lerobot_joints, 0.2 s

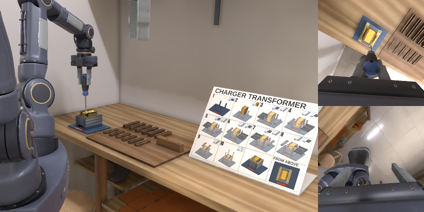R joints -92 14 -98 69 -6 111 -9, 346 -279 481, 0 0 -100, 0 -100 0, 110. L joints 34 1 -26 93 -10 71 4, 220 561 238, -1 -3 -100, 88 -48 0, 31. Torso joints 526. Base. Camera 260 -889 493, 20 95 -25, 98 -20 3
{"right_j1.pos": -92.3, "right_j2.pos": 14.1, "right_j3.pos": -98.4, "right_j4.pos": 68.9, "right_j5.pos": -6.4, "right_j6.pos": 111.0, "right_j7.pos": -8.5, "right_grip.pos": 100, "left_j1.pos": 34.0, "left_j2.pos": 1.2, "left_j3.pos": -25.8, "left_j4.pos": 92.7, "left_j5.pos": -9.9, "left_j6.pos": 70.7, "left_j7.pos": 3.6, "left_grip.pos": 28, "t1.pos": 526.2, "forward.pos": 0.0, "left.pos": 0.0, "turn_left.pos": 0.0}

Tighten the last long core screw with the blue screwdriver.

{"right_j1.pos": -92.2, "right_j2.pos": 14.1, "right_j3.pos": -98.4, "right_j4.pos": 68.8, "right_j5.pos": -6.4, "right_j6.pos": 111.0, "right_j7.pos": -8.5, "right_grip.pos": 100, "left_j1.pos": 34.0, "left_j2.pos": 1.3, "left_j3.pos": -25.1, "left_j4.pos": 93.1, "left_j5.pos": -11.0, "left_j6.pos": 70.4, "left_j7.pos": -25.4, "left_grip.pos": 20, "t1.pos": 526.0, "forward.pos": 0.0, "left.pos": 0.0, "turn_left.pos": 0.0}
